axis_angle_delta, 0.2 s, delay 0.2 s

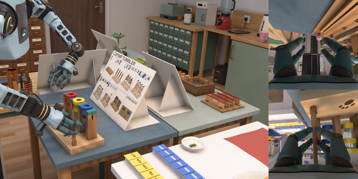R 317 -215 103, 76 26 -60, -29 95 3, 5, tips 18 -8 131, 19 13 131, -19 7 130, -19 -5 131. L 204 256 114, -53 -47 -71, 67 -74 0, 50, tips 19 33 131, 19 -33 131, -19 -33 131, -19 32 131. Base. Camera 361 -1252 661, 16 92 -36, 99 -16 4

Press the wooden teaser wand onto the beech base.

right position: -0.1 0.0 0.1; rotation: -0.18 0.93 0.32 0.1; gripper: 1.2; thumb: 0.0 -0.5 0.0; index: 0.0 0.5 0.0; middle: 0.0 0.5 0.0; ring: 0.0 -0.4 0.0
left position: 0.0 0.0 0.0; gripper: 5.0; thumb: 0.0 0.0 0.0; index: 0.0 0.0 0.0; middle: 0.0 0.0 0.0; ring: 0.0 0.1 0.0
base: 0.0 0.0 0.0
